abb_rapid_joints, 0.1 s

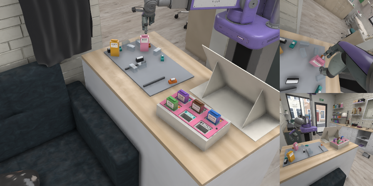R joints 20 94 74 -28 -99 98, 541 -263 1036, 7 13 -99, -51 -85 -15, 42, tips 15 19 122, 24 76 123, 6 76 123, -8 31 78, -18 32 70. Torso joints 709. Base. Camera 1454 959 1869, -44 -61 -65, -82 58 1
MoveAbsJ [19.7,94.4,73.6,-28.4,-99.4,97.6], vmax, fine, tool0;
g_MoveTo 41.5;
Set_thumb [15.0,19.4,121.9];
Set_index [23.7,76.0,123.4];
Set_middle [6.3,75.9,123.0];
Set_ring [-8.4,31.0,78.0];
Set_little [-18.4,32.1,70.3];
Set_torso [708.9];
Set_base [0.0,0.0,0.0];

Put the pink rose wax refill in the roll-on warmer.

MoveAbsJ [20.6,93.0,76.3,-28.8,-98.4,99.4], vmax, fine, tool0;
g_MoveTo 41.7;
Set_thumb [15.1,19.7,121.9];
Set_middle [6.2,75.5,122.9];
Set_ring [-8.4,30.7,76.9];
Set_little [-17.9,31.7,70.0];
Set_base [0.2,-0.2,0.0];
